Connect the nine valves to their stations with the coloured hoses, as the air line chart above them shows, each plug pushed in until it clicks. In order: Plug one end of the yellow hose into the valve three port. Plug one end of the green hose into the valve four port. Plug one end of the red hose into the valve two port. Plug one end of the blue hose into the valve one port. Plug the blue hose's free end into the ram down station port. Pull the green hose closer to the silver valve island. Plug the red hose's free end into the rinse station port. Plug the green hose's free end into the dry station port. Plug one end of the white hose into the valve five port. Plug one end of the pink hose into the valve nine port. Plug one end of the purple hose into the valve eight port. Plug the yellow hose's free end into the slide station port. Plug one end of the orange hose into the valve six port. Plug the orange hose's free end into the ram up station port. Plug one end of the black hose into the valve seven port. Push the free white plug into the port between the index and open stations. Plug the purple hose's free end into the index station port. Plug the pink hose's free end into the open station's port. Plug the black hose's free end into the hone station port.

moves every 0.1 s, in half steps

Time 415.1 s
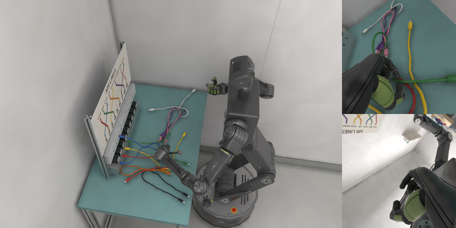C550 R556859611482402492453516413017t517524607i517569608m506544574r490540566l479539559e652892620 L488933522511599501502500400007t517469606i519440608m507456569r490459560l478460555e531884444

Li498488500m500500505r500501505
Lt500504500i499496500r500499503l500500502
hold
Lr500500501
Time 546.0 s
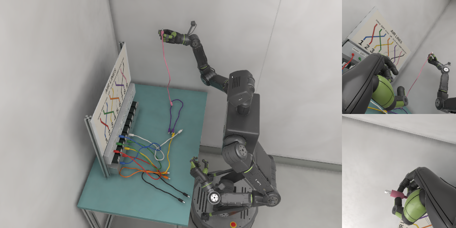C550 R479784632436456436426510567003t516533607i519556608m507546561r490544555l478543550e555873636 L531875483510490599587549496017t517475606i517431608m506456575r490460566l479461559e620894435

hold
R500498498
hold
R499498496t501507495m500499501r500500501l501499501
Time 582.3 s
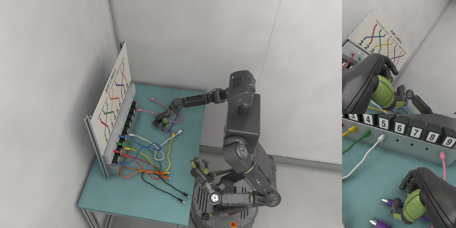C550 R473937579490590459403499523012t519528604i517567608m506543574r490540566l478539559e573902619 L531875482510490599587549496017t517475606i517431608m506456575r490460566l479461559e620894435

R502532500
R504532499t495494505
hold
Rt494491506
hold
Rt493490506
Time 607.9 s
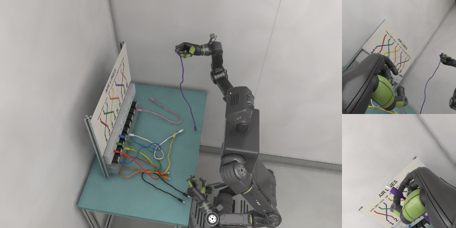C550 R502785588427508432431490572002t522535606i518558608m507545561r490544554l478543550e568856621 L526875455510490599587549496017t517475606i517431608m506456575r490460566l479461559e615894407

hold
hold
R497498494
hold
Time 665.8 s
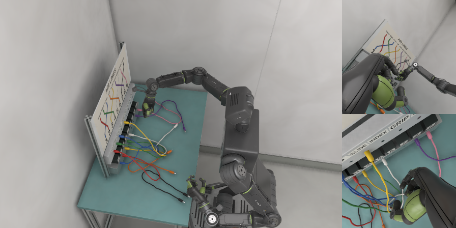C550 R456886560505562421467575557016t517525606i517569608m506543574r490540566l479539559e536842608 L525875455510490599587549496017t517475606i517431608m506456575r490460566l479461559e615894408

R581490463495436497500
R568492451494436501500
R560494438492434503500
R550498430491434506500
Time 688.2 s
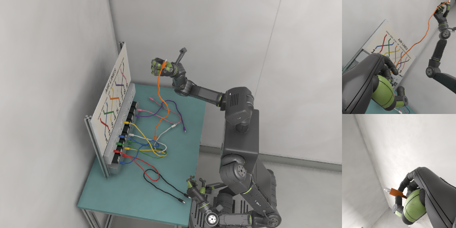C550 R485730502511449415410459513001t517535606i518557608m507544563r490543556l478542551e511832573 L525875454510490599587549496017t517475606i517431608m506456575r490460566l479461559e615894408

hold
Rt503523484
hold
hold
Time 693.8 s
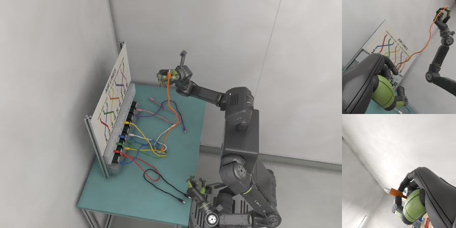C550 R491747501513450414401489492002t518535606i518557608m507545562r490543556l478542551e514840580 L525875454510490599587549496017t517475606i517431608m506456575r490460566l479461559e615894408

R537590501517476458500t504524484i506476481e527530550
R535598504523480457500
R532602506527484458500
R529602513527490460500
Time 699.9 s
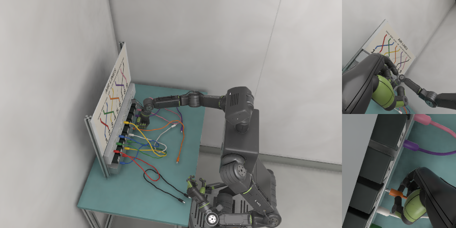C550 R434929570453560436512577563002t518534606i519557608m507545562r490544556l477543551e531876590 L525875455510490599587549496017t517475606i517431608m506456575r490460566l479461559e615894408

Rt501511494i502488493m500500501l501499500
hold
R496496501501506504500t501513493i501486491
R490490500499510506500t501515492i496484488
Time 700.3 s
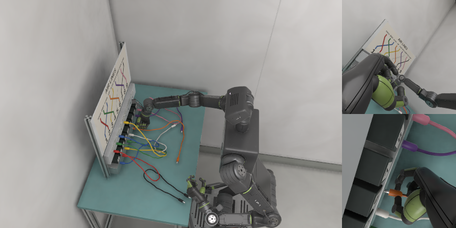C550 R435930571453561436513576563002t518534606i526557609m507545563r490544556l478542551e531877590 L525875455510490599587549496017t517475606i517431608m506456575r490460566l479461559e615894408

R487488498493510505500t503517490i497481486
R487492498487506506500t505520489i502479485
R486492501481502508500t506522487i504478483
R484490503481502506500t506524485i505476481
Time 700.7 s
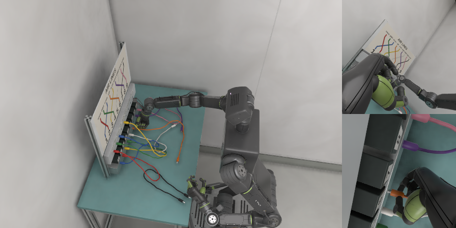C550 R433928571446554435513581557002t515535606i519558608m507545563r490544556l478542550e531878590 L526875455510490599587549496017t517475606i517431608m506456575r490460566l479461559e615894408

R488490500494500501500
R488486500510500500500t507524484
R486488501524500498500
R486492499533500494500
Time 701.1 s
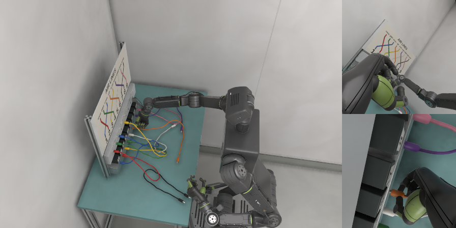C550 R432928571447555435514581557001t515535605i518558608m507545563r490544556l478542550e530877589 L526875455510490599587549496017t517475606i517431608m506456575r490460566l479461559e615894408

R486496499535500493500t506525483i506475481
R484498501535500493500
R484494501530500495500
R484490501520500496500
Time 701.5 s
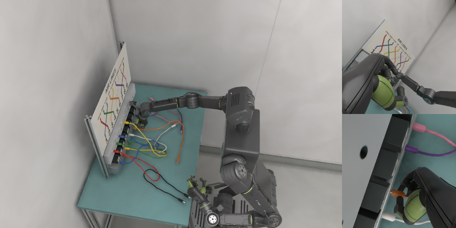C550 R431928571450573453518561577001t514536605i518558608m507545563r490544556l478542550e526874585 L526875454510490599587549496017t517475606i517431608m506456575r490460566l479461559e615894408

R482486501500500502500
R480482502483498505500
R482486501471498509500e504496511
R484490501466500512500
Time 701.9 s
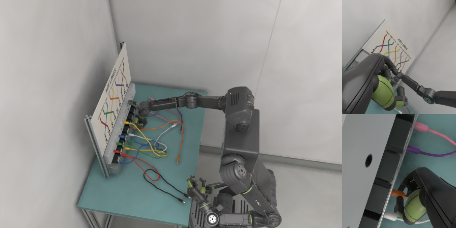C550 R430928571450568447517568571001t514536605i518559608m507545563r490544556l478542550e526874586 L526875455510490599587549496017t517475606i517431608m506456575r490460566l479461559e615894408

R484492503464500513500
R482492503465498510500
R480488504475498509500
R480484502
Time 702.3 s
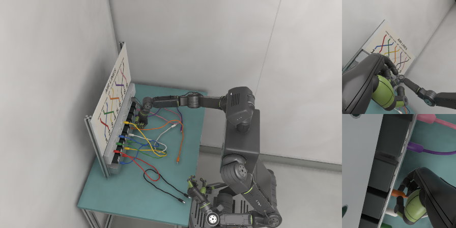C550 R430928571446552433514583554001t514536605i518558608m507545563r490544556l478542550e528876587 L526875455510490599587549496017t517475606i517431608m506456575r490460566l479461559e615894408

R480482502505500503500
R480482502516500501500
R486486503518500501500
R494492501515502503500
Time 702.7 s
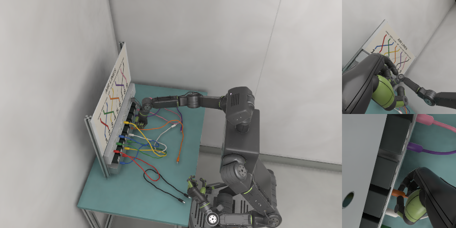C550 R430928571447558438515579560001t514537605i518559609m507545563r490544556l478542550e528876587 L526875455510490599587549496017t517475606i517431608m506456575r490460566l479461559e615894408

R500498500509504504500
R506502499505504505500
R506502499501504506500
R506502499t506523485i506475482
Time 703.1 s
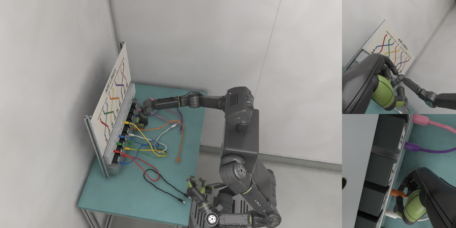C550 R430928571442558442514576563001t515536605i518559609m507545563r490544556l478542550e531877589 L525875455510490599587549496017t517475606i517431608m506456575r490460566l479461559e615894408

Rt505519488i505479485m500501499r500500499l500501500
Rt504516490i504481488
Rt504519488i505479486m500500499
Rt504522486i505478484m500499500l501500500
Rt503518489i504482488
Rt501507497i501493497m500501500l500499500
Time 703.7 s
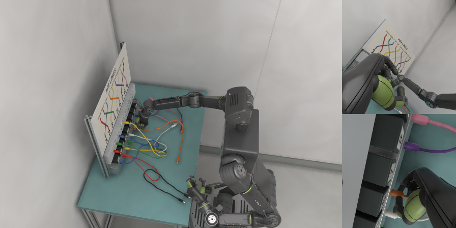C550 R431928571442558442514577563002t516535606i518558609m507545562r490544555l478542550e531878590 L525875455510490599587549496017t517475606i517431608m506456575r490460566l479461559e615894408

Rt500499500i500501500m500501500l499500500
Rt500497500i500503500
Rt500495501i499505499
Rt500489501i499512499m500499505r500497503l501498503
Rt501488501i499510499m500498507r500498506l502498506
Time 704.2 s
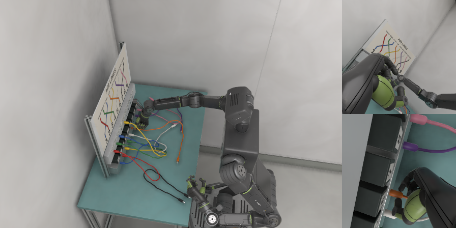C550 R431929571442558442514577563011t516529607i517564608m507546563r490543556l477542551e531878590 L525875455510490599587549496017t517475606i517431608m506456575r490460566l479461559e615894408

Rt501495499i499505499m500500507r500497506l501498507
Rt501501499m500500506r500499506l500500504
Ri500499500m500499505r500499504l500500502
Rm500499504r500501503l500500502
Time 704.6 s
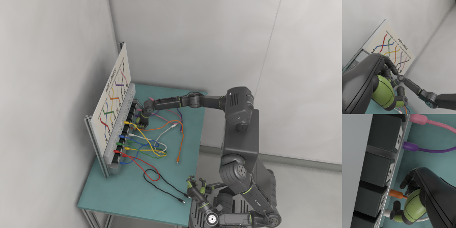C550 R431929571442558442514577563019t517524606i517570607m507545571r490540563l478540557e531878590 L525875455510490599587549496017t517475606i517431608m506456575r490460566l479461559e615894408

Rr500500502
R502496502r500500502
R508488509498500498500l501499501
R517478517493498497500
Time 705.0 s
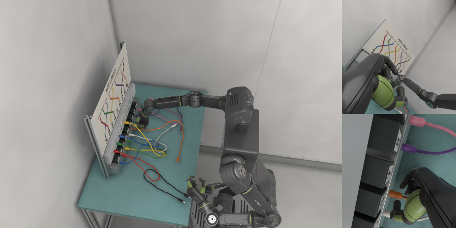C550 R432927572443558442515577562017t517525606i517569608m507544574r490540566l478540559e532878591 L525875455510490599587549496017t517475606i517431608m506456575r490460566l479461559e615894408

R526466520489498496500
R536458518484496493500
R549452511480492491500
R560450505474490493500e539488544
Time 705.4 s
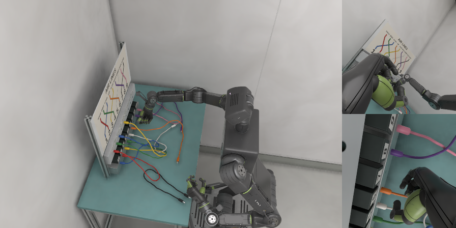C550 R441918575448552433517584552017t517525606i517569608m507544574r490540566l479539559e537876597 L525875455510490599587549496017t517475606i517431608m506456575r490460566l479461559e615894408

R571452499468486492500
R579452496462482493500
R584446491459480499500
R583442487460476503500
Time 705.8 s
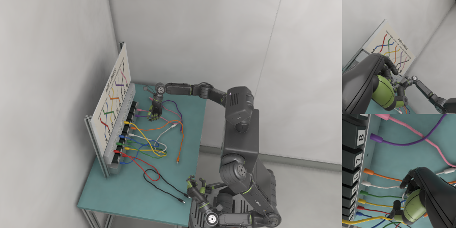C550 R458906573458532415515595529017t517525606i517569608m507544574r490540566l479539559e549875606 L525875455510490599587549496017t517475606i517431608m506456575r490460566l479461559e615894408

R580442481463474509500
R577446478468472512500
R569452477474474513500
R561458479476476515500
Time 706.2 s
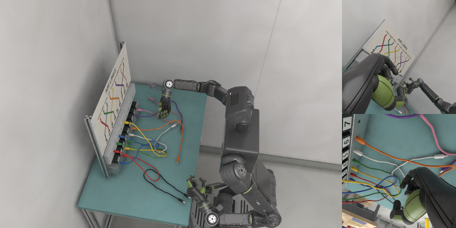C550 R474894568474510404503600509017t517525606i517569608m507544574r490540566l479539559e561876612 L525875455510490599587549496017t517475606i517431608m506456575r490460566l479461559e615894408

R551464480480478514500
R544470484486482513500
R534476488490486510500
R526482489491490508500
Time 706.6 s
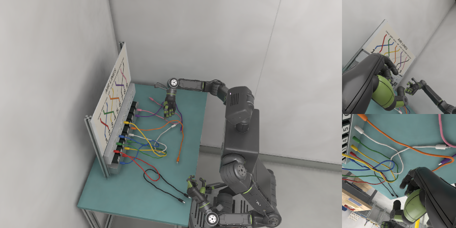C550 R483888565485498401494600499017t517525606i517569608m507544574r490540566l479539559e568877613 L526875455510490599587549496017t517475606i517431608m506456575r490460566l479461559e615894408

R513490494
R504496497
R500498498500498500500
hold
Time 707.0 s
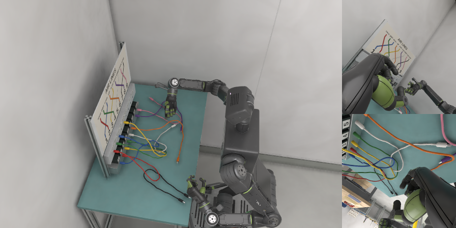C550 R485887565487496401493600497017t517525606i517569608m507544574r490540566l479539559e569877614 L525875455510490599587549496017t517475606i517431608m506456575r490460566l479461559e615894408

hold
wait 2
R498498498
R497498496
hold
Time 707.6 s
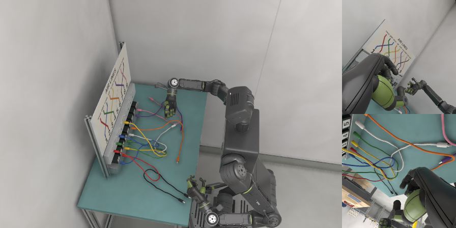C550 R484887565487496401493600497017t517525606i517569608m507544574r490540566l479539559e568877614 L525875455510490599587549496017t517475606i517431608m506456575r490460566l479461559e615894408

hold
hold
B499504505
B495516518
B489531534
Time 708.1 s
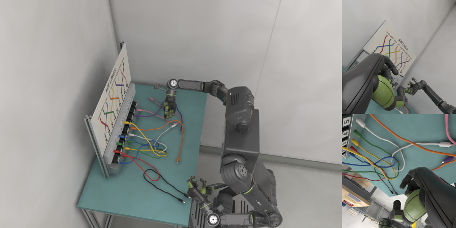C550 R483888561489496401493600497017t517525606i517569608m507544574r490540566l479539559e566877610 L526875452508491599587549498017t517475606i517431608m506456575r490460566l479461559e617894406

B485541545
B484543548
B486538542
B490526528
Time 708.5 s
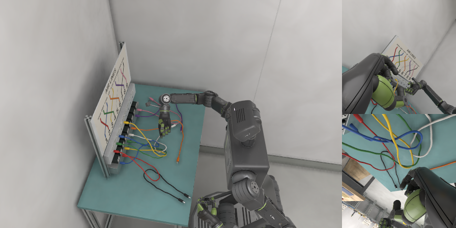C550 R478887525503497400493600497017t517525606i517569608m507544574r490540566l479539559e553877588 L536875423494489599587549510017t517475606i517431608m506456575r490460566l479461559e632894392

hold
hold
hold
hold
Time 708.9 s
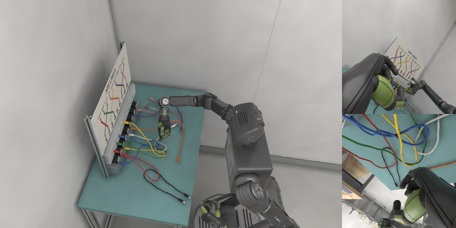C550 R478888524504496400493600496017t517525606i517569608m507544574r490540566l479539559e553877585 L538874423492491599587549511017t517475606i517431608m506456575r490460566l479461559e635894391

hold
hold
hold
hold
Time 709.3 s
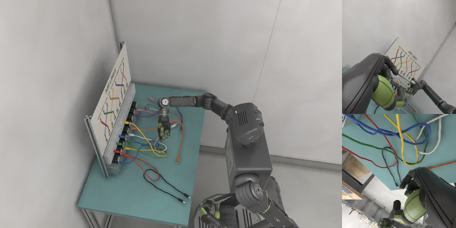C550 R478887522504497400493600496017t517525606i517569608m507544574r490540566l479539559e552877585 L538875421492490599587549512017t517475606i517431608m506456575r490460566l479461559e634894391

hold
hold
R510498498504496506500
R522498498508490514500
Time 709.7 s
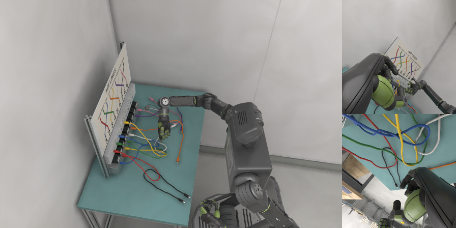C550 R478887523505497400493600496017t517525606i517569608m507544574r490540566l479539559e553877586 L538875422492490599587549512017t517475606i517431608m506456575r490460566l479461559e634894391

R532498498512484520500
R540500498516482522500
R546500500520478528500
R552504498524472532500
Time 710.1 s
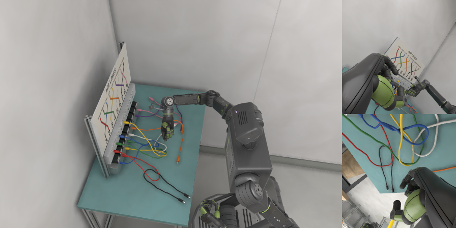C550 R486888523516508402478597505017t517525606i517569608m507544574r490540566l479539559e558874589 L538875422492490599587549512017t517475606i517431608m506456575r490460566l479461559e634894391

R556516498528466534500
R556534496532464536500
R544556496534468540500
R532572498536472540500
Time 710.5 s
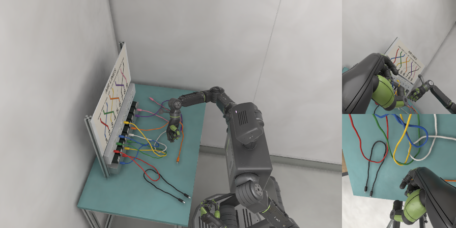C550 R500897523535541415446582518017t517525606i517569608m507544574r490540566l479539559e565869593 L538875422492490599587549512017t517475606i517431608m506456575r490460566l479461559e634894391

R518578500534476540500
R508578500532478540500
R502572500528482536500
R500564498524486532500
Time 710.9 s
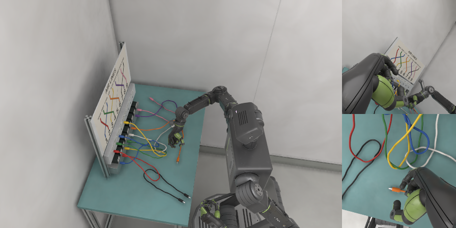C550 R503915524532569435422558523017t517525606i517569608m507544574r490540566l479539559e570870594 L538875422492490599587549512017t517475606i517431608m506456575r490460566l479461559e634894391

R500552498518488528500
R500542500516490522500
R500534500512494516500
R500524498508494514500
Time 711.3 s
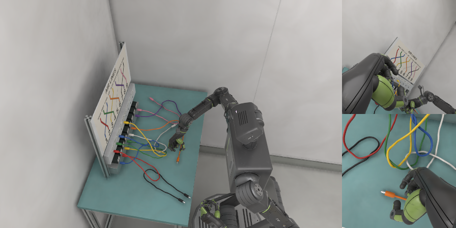C550 R502925524524581446412541522017t517525606i517569608m507544574r490540566l479539559e573872593 L538875422492490599587549512017t517475606i517431608m506456575r490460566l479461559e634894391

R500512498
hold
hold
R500506494502500508500
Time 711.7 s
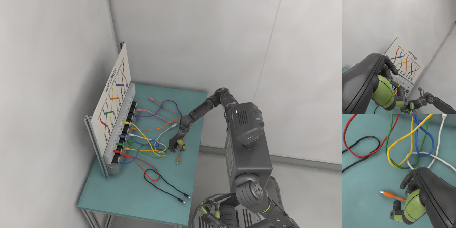C550 R503927524522582448410537521017t517525606i517569608m507544574r490540566l479539559e573872593 L538875422492490599587549512017t517475606i517431608m506456575r490460566l479461559e634894391

R500514490504500518500
R500518486506500526500
R500520482508498530500
R500524480508498534500
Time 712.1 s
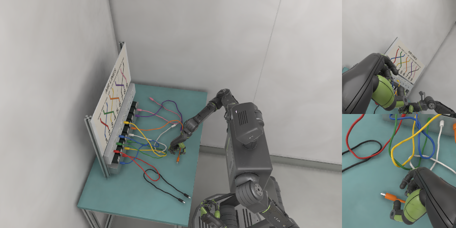C550 R502931522507587452404520522017t517525606i517569608m507544574r490540566l479539559e578876592 L538875422492490599587549512017t517475606i517431608m506456575r490460566l479461559e634894391

R500528482508498534500
R502530486506500524500
R500530492502500514500
R498524496
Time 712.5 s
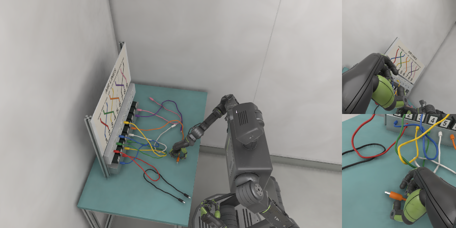C550 R502937519492589455402502521017t517525606i517569608m507544574r490540566l479539559e585883588 L538875422492490599587549512017t517475606i517431608m506456575r490460566l479461559e634894391

R498518500502500502500
hold
R498502500
hold
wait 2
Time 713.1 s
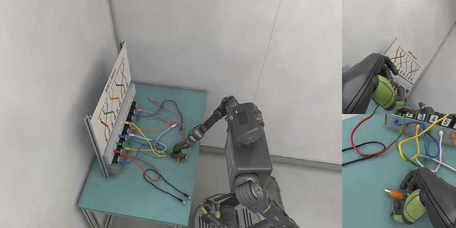C550 R502940519491589456402500521017t517525606i517569608m507544574r490540566l479539559e586885587 L538875422492490599587549512017t517475606i517431608m506456575r490460566l479461559e634894391

hold
R498502500t500500501
hold
hold
hold
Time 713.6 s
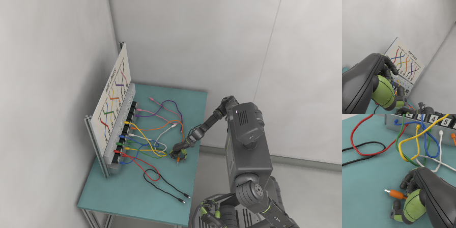C550 R502940519491589456402500521017t517525606i517569608m507544574r490540566l479539559e586885587 L538875422492490599587549512017t517475606i517431608m506456575r490460566l479461559e634894391

R496502500
R496504500t500505500i500495500
R498508500
R498510500i501495500
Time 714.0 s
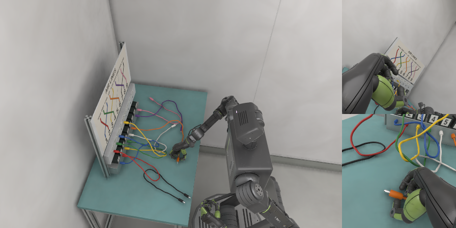C550 R502940519490589456402500521011t518528606i517565607m507544574r490540566l479539559e586885587 L538875421492490599587549512017t517475606i517431608m506456575r490460566l479461559e634894391

R500512500i501495500
R500512500
Rt499497501i500496501
Ri500496501
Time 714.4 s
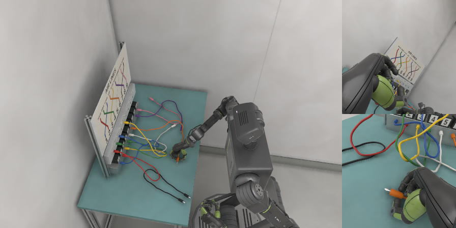C550 R501940519490589456402499521009t519529606i518560607m507544574r490540566l479539559e586885586 L538875421492490599587549512017t517475606i517431608m506456575r490460566l479461559e634894391

Ri500496501
Ri500496501
Ri500496501
Ri500496501
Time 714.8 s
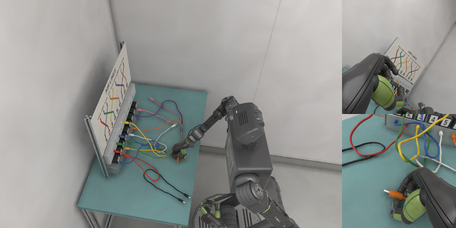C550 R501940519490589456402499521007t519527606i519556607m507544574r490540566l479539559e586885586 L538875421492490599587549512017t517475606i517431608m506456575r490460566l479461559e634894391

Ri500496501
R502508498t499505499i501496498
R504502498t500516494i503488492m500500498r500500498l500500498
R504490498t502525488i505480484m500500497r500500497
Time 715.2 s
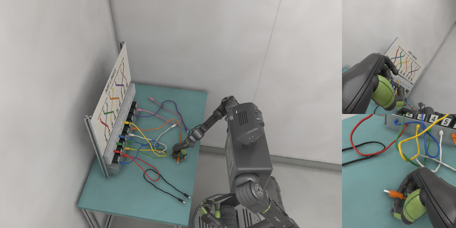C550 R502940519491589456402500521004t518530606i519554607m507544573r490540566l479539559e586885586 L538875421492490599587549512017t517475606i517431608m506456575r490460566l479461559e634894391

R500474500t503526485i506477482m500500497l501500497
R498460498t502522487i505479485m500500497r500500497
R498452498t501517490i504482488m500500497r500500497l501501497
R498454498t500512493i503485491m500500497e486472518
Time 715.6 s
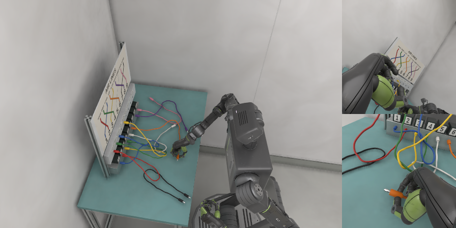C550 R502931519490589456402500521002t519533607i519556608m507544569r490540561l479540555e585881589 L538875422492490599587549512017t517475606i517431608m506456575r490460566l479461559e634894391

R498460498t500510494i503486492m500500497r500500497l500500498e486474516
R500472500m500500497l500500498e494484510
Rm500500497r500501497l500500498
hold
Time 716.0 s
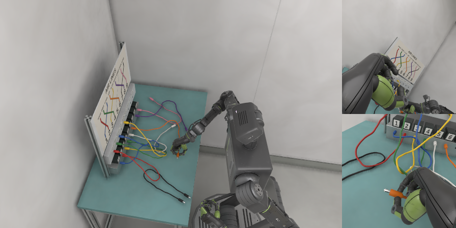C550 R502926519490589456402500521002t518533607i518556609m507544565r490540558l479540553e583878591 L538875422492490599587549512017t517475606i517431608m506456575r490460566l479461559e634894391

Rm500500497l500501498
Rm500501498r499501498
R496496498498502498500
R494488500494506492500
R494480504490510488500r500502499l500501500
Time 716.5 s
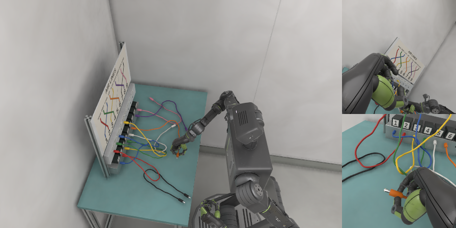C550 R501925519492588454403503523003t518533607i518556609m507545563r490541556l478541551e582878591 L538875422492490599587549512017t517475606i517431608m506456575r490460566l479461559e634894391

R494474506486512484500
R490468506482516478500
R488462508480518474500
R484456510478522472500
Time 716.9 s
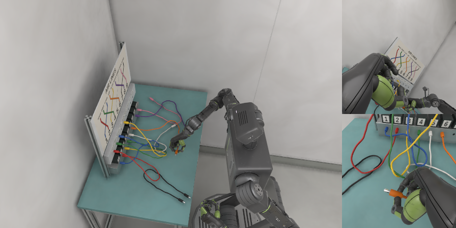C550 R500919520499582443408521533003t518533607i518556609m507545563r490543556l478542551e578874593 L538875422492490599587549512017t517475606i517431608m506456575r490460566l479461559e634894391

R482448512476526468500
R480438514472528464500
R478432516470530462500
R472430522470532464500i503485490
